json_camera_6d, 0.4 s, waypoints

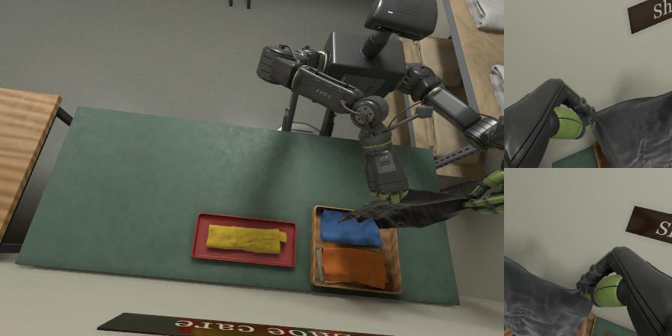R 350 70 592, 41 61 68, -3 75 -66, 0, tips 13 43 124, 24 48 125, 7 50 127, -10 43 56, -22 42 51. L 548 89 602, -46 58 67, 6 -73 68, 0, tips 14 -45 124, 24 -49 125, 6 -50 126, -10 -43 56, -22 -42 51. Base. Camera 1005, 8 -33 -94
{"right": {"position": [0.350, 0.070, 0.592], "rotation": [0.913, -0.244, -0.327, -0.035, 0.753, -0.658], "gripper": 0.000, "thumb": [0.013, 0.043, 0.124], "index": [0.024, 0.048, 0.125], "middle": [0.007, 0.050, 0.127], "ring": [-0.010, 0.043, 0.056], "little": [-0.022, 0.042, 0.051]}, "left": {"position": [0.548, 0.089, 0.602], "rotation": [-0.887, -0.352, -0.298, 0.063, -0.733, 0.677], "gripper": 0.000, "thumb": [0.014, -0.045, 0.124], "index": [0.024, -0.049, 0.125], "middle": [0.006, -0.050, 0.126], "ring": [-0.010, -0.043, 0.056], "little": [-0.022, -0.042, 0.051]}, "base": [0.000, 0.000, 0.000]}

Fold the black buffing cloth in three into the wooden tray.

{"right": {"position": [0.347, 0.122, 0.580], "rotation": [0.914, -0.254, -0.315, -0.030, 0.734, -0.678], "gripper": 0.000, "thumb": [0.021, 0.082, 0.101], "index": [0.017, 0.030, 0.115], "middle": [0.003, 0.028, 0.112], "ring": [-0.010, 0.043, 0.056], "little": [-0.021, 0.041, 0.051]}, "left": {"position": [0.542, 0.141, 0.588], "rotation": [-0.886, -0.361, -0.291, 0.061, -0.712, 0.699], "gripper": 0.000, "thumb": [0.020, -0.082, 0.101], "index": [0.017, -0.029, 0.115], "middle": [0.004, -0.030, 0.112], "ring": [-0.010, -0.043, 0.056], "little": [-0.021, -0.042, 0.051]}, "base": [0.000, 0.000, 0.000]}
